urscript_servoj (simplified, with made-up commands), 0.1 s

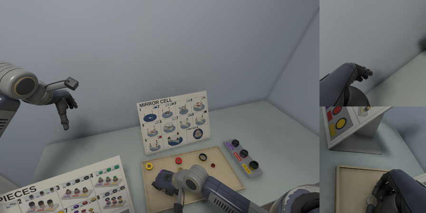R joints 90 33 -123 105 39 -51 -20, 361 -97 9, 0 0 -100, 61 79 0, 9, tips 18 29 107, 18 63 108, 7 44 70, -9 40 62, -21 39 56. L joints 39 77 -52 92 51 -98 34, 567 210 364, 0 0 -100, -100 0 0, 96, tips 15 12 123, 21 -106 124, 4 -106 125, -13 -107 122, -28 -104 102. Torso joints 684. Base. Camera 117 -20 716, 76 -19 -63, -24 -97 0
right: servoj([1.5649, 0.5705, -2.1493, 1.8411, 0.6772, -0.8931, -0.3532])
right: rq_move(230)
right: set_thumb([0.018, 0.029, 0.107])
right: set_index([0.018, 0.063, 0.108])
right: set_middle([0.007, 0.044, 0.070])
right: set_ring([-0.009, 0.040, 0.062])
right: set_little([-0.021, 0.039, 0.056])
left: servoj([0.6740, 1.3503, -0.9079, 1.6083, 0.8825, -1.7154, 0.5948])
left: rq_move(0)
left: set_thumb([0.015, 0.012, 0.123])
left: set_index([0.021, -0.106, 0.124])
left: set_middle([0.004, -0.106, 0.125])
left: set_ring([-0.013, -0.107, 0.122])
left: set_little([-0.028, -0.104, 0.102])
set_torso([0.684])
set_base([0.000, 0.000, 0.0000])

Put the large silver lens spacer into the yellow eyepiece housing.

right: servoj([1.5644, 0.5699, -2.1493, 1.8393, 0.6768, -0.8927, -0.3535])
right: rq_move(255)
right: set_thumb([0.017, 0.032, 0.105])
right: set_index([0.019, 0.057, 0.106])
right: set_middle([0.007, 0.044, 0.067])
right: set_ring([-0.010, 0.040, 0.059])
right: set_little([-0.021, 0.040, 0.054])
set_base([0.000, 0.000, 0.0004])
